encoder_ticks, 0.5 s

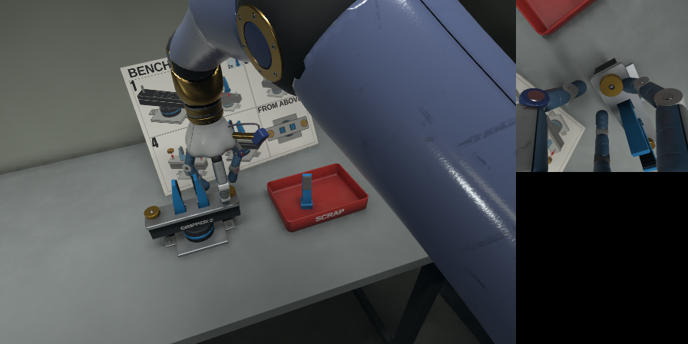R joints -1 49 -16 68 13 66 -112, 635 -82 98, 0 0 -100, -11 99 0, 49, tips 0 -31 146, 31 18 147, -27 15 146. Torso joints 515. Camera 215 144 492, 62 -48 -62, -66 -75 -8
2041,2602,1865,2817,2201,2796,773,49,0,-31,146,31,18,147,-27,15,146,515

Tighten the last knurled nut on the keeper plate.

2073,2657,1871,2711,2202,2842,771,43,0,-31,147,23,13,146,-27,16,146,515
